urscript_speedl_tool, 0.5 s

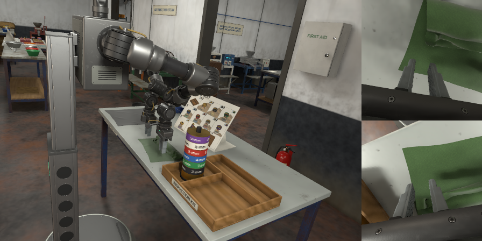R -26 597 1193, 0 100 0, -41 0 91, 27. L -126 602 1396, 0 100 0, 49 0 -87, 24. Base. Camera 654, 4 34 94, 99 -12 0

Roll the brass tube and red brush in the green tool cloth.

speedl(in_tool([0.097, 0.007, 0.026, 0.00, 0.01, 0.13]), a=5) # right
rq_move(193) # right
speedl(in_tool([-0.069, -0.031, 0.018, 0.00, 0.01, 0.02]), a=5) # left
rq_move(191) # left
set_base([0.000, 0.000, 0.000])
